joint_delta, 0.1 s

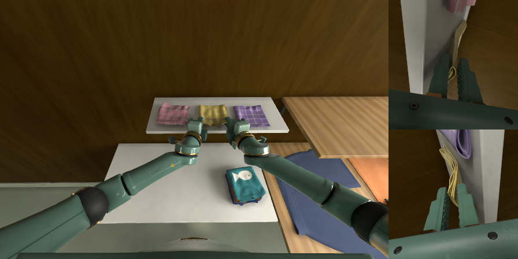R joints 28 35 -55 98 -17 -39 -2, 562 -144 1186, 93 27 -24, -24 -1 -97, 13. L joints 33 9 -62 82 -21 -53 0, 566 -26 1183, 94 -25 -24, 25 -1 97, 13. Torso joints 620. Base. Head 0 48. Camera 92 0 1657, 67 0 -74, 0 -100 0

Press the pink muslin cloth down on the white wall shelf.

R499502501502500500500506 L500502501502501500499507 B500500500
